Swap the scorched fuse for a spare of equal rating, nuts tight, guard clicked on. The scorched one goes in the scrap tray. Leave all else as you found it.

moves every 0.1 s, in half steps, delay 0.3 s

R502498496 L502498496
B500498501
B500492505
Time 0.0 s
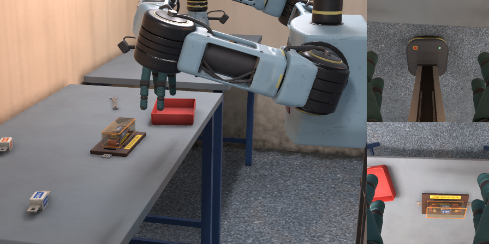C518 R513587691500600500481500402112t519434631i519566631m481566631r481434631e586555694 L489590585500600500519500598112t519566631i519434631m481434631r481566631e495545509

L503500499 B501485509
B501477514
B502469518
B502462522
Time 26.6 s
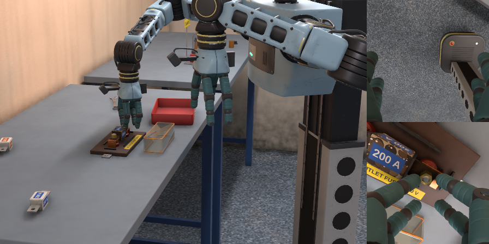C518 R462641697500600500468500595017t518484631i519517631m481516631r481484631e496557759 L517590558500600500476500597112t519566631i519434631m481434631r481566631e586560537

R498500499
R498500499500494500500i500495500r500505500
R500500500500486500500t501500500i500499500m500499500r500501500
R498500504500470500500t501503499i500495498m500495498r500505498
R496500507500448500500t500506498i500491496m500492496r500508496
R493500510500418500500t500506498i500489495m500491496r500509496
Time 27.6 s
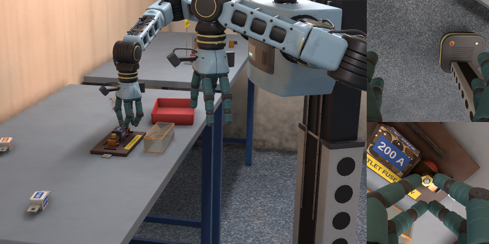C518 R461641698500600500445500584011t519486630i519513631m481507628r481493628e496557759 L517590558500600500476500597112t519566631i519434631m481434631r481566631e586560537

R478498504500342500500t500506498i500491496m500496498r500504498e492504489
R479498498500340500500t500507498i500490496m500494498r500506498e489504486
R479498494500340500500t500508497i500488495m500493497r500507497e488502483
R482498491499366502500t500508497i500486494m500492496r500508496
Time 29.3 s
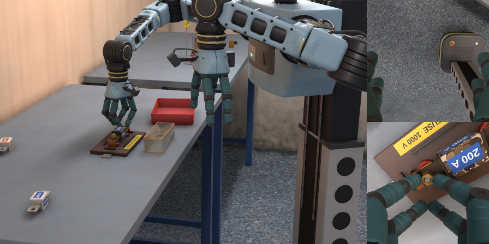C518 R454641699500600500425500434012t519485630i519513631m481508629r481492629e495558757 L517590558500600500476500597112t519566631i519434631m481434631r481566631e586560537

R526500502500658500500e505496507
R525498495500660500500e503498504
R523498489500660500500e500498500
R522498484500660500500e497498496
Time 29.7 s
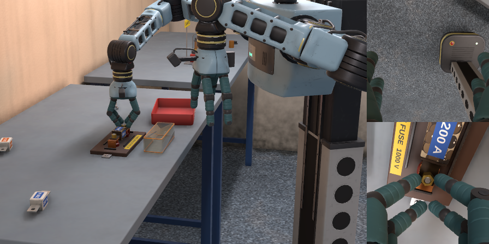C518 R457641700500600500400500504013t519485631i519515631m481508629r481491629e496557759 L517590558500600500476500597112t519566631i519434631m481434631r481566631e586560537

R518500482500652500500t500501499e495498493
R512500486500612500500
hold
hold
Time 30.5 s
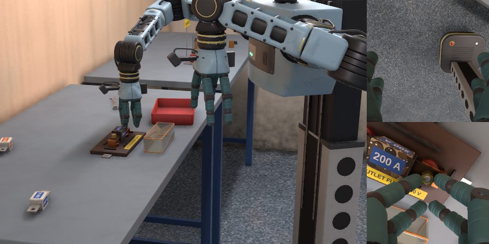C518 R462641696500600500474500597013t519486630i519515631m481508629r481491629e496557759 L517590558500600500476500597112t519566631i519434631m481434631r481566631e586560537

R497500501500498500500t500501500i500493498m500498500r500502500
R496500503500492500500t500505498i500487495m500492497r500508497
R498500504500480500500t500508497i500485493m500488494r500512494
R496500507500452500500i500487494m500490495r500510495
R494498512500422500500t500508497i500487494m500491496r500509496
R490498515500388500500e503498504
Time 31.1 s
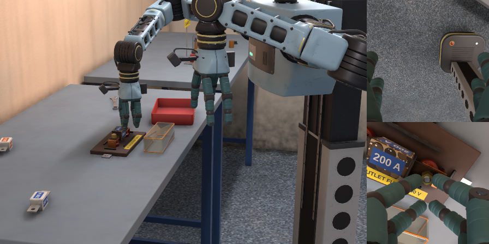C518 R462641696500600500474500596009t519486630i519512630m481507629r481492629e496557759 L517590558500600500476500597112t519566631i519434631m481434631r481566631e586560537

R485498517500364500500e503498504
R481498515500348500500e500500500
R477498511500342500500e497502496
R477498506500340500500e495502493
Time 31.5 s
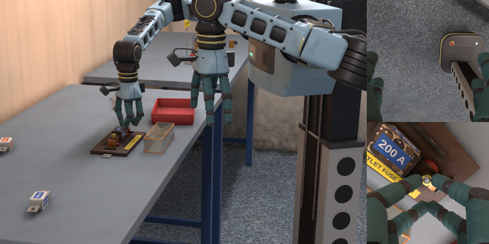C518 R461641698500600500441500581008t519487630i519511630m481506628r481494628e497557760 L517590558500600500476500597112t519566631i519434631m481434631r481566631e586560537

R476500499499340502500e492504489
R478500495500340500500e488502483
R480498490500348500500e488502483
R488498492500390500500e491500487
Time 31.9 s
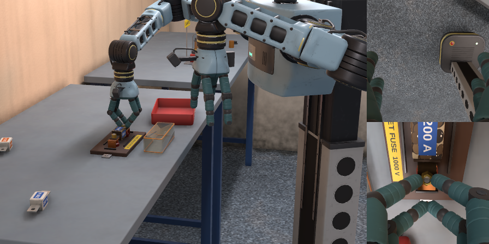C518 R457641700500600500400500509008t519487630i519511630m481505628r481494628e496557759 L517590558500600500476500597112t519566631i519434631m481434631r481566631e586560537

R494498495500438500500
hold
Rt500505499i500492497m500496499r500504499
Rt500502500i500496499m500499500r500500501
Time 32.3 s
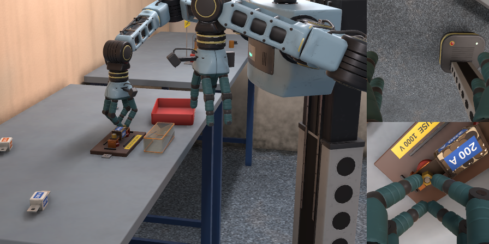C518 R454641699500600500426500433008t519487629i519511630m481505628r481494628e495558757 L517590558500600500476500597112t519566631i519434631m481434631r481566631e586560537

R503500504r500501500
Rm500499499
Rt500502500i500497499m500499500r500501500
R503500504500502500500t500500499i500499500m500499500
R504500504500524500500t500498500i500502500m500502500r500498500
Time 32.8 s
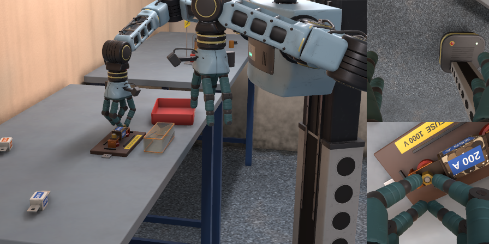C518 R453641698500600500433500425010t519487630i519512631m481506629r481493629e495557757 L517590558500600500476500597112t519566631i519434631m481434631r481566631e586560537

R510500507499562502500t500497500
R515500510499602502500
R521500511500630500500t500501500e509500513
R525500508500648500500e508494511
R528500503500656500500e508494511
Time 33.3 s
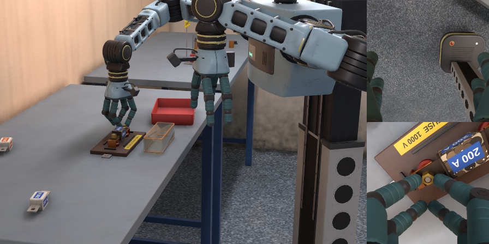C518 R454641699500600500425500434013t519485630i519514631m481508629r481491629e495558757 L517590558500600500476500597112t519566631i519434631m481434631r481566631e586560537

R527498496500660500500e505496507
R525498490500660500500e500498500
R522498487500660500500e497498496
R520500483500660500500e494496490
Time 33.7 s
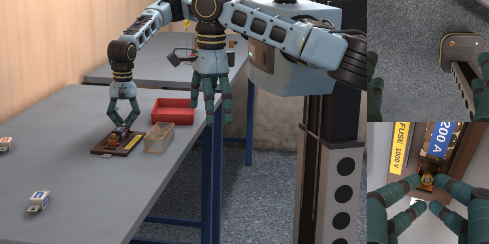C518 R457641700500600500400500505013t519485630i519515631m481509629r481491629e497557760 L517590558500600500476500597112t519566631i519434631m481434631r481566631e586560537

R514500485500634500500
R507500490500586500500
hold
hold
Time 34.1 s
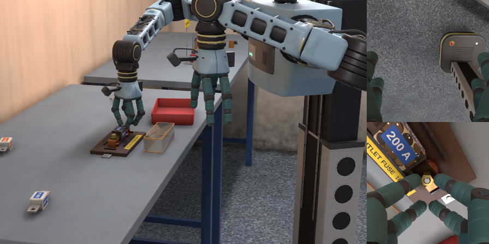C518 R461641698500600500441500581014t519485630i519515631m481509629r481491629e497557759 L517590558500600500476500597112t519566631i519434631m481434631r481566631e586560537

R500500500
hold
hold
Rt500498501i500496500m500501502r500499502
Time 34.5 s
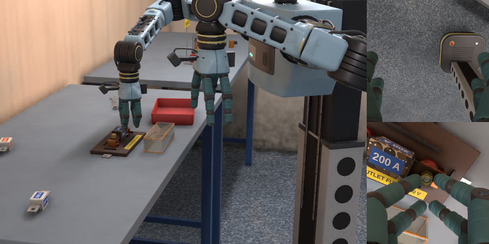C518 R462641697500600500474500597013t518486630i519515631m481509629r481491629e496557759 L517590558500600500476500597112t519566631i519434631m481434631r481566631e586560537

R499500502500498500500
R499500502500492500500i500498501m500503502r500497502
R498500504500480500500t500502499i500496498m500497498r500503498
R496500507500452500500t500507497i500491495m500491495r500510495
R495500511500422500500t500510496i500486493m500486493r500514493
R490500515500388500500t500509497m500489495e503500504
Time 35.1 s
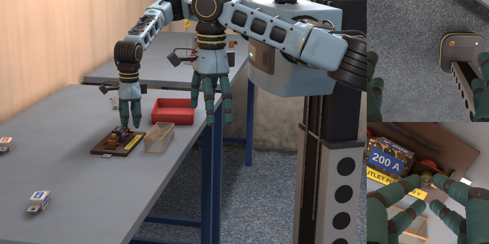C518 R462641697500600500474500597011t518485631i519512631m481510631r481489631e496557759 L517590558500600500476500597112t519566631i519434631m481434631r481566631e586560537

R485498517499364502500e503498504
R481498515499350502500i500486494e500498500
R478498512500344500500e497500496
R477498506500340500500e495502493
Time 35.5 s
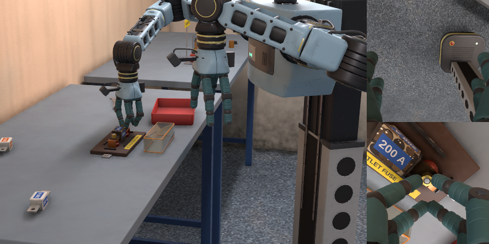C518 R461641698500600500441500581008t518487630i519511630m481505628r481494629e497557760 L517590558500600500476500597112t519566631i519434631m481434631r481566631e586560537

R476498499500340500500e492504489
R479498494500340500500e489506486
R480498490500348500500e488502483
R488498494500388500500
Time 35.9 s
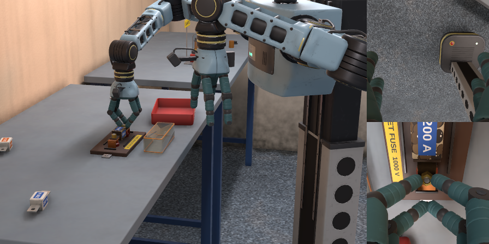C518 R457641700500600500400500509008t518487630i519511630m481505628r481494629e497557759 L517590558500600500476500597112t519566631i519434631m481434631r481566631e586560537

hold
R500498500
R502500501499492502500i500488494m500492496r500508496
Ri500486494m500491496r500510496
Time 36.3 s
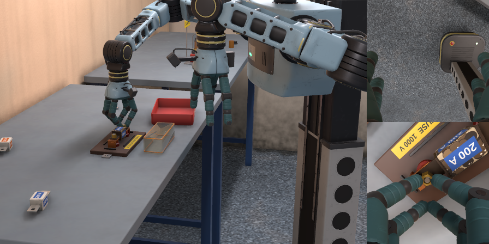C518 R454641699500600500426500433008t518487630i519511630m481505628r481494629e495558757 L517590558500600500476500597112t519566631i519434631m481434631r481566631e586560537

hold
Rt500507497i500488494m500492496r500508496
Rt500504499i500494498m500496498r500504498
R503498504500502500500t500500501i500499500m500499500r500499500
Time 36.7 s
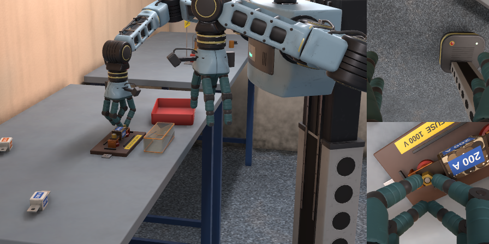C518 R453641698500600500434500425008t518487630i519512630m481505628r481494629e495558757 L517590558500600500476500597112t519566631i519434631m481434631r481566631e586560537

R504498504500524500500t500498500i500502500m500502500r500498500
R510500507500562500500t500498500i500502500m500502500r500498500
R515500510500602500500e505496507
R521500511500632500500e508494511
R525498508500648500500t500501500e508492511
